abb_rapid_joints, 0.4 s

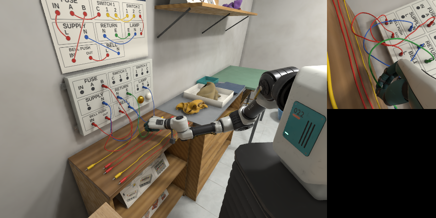R joints -9 38 88 -42 -22 55, 482 -508 834, 45 -53 -72, 87 7 49, 0, tips 15 42 123, 21 49 119, 5 45 114, -10 40 66, -21 39 60. Torso joints 339. Base. Camera 423 307 1404, -4 -88 -47, -100 4 0
MoveAbsJ [-9.1,37.6,87.6,-42.0,-21.7,54.6], vmax, fine, tool0;
g_MoveTo 0.0;
Set_thumb [15.1,41.6,123.0];
Set_index [20.9,48.8,119.3];
Set_middle [5.3,45.5,114.0];
Set_ring [-10.0,40.4,66.1];
Set_little [-21.0,38.9,59.6];
Set_torso [338.6];
Set_base [0.0,0.0,0.0];

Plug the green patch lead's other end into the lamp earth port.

MoveAbsJ [-10.0,40.1,91.5,-36.0,-24.5,50.7], vmax, fine, tool0;
Set_thumb [18.3,53.8,118.2];
Set_index [19.5,38.8,112.3];
Set_middle [4.8,39.9,110.3];
Set_ring [-10.3,40.6,66.2];
Set_little [-20.6,39.2,59.5];
Set_base [0.1,-0.1,0.0];
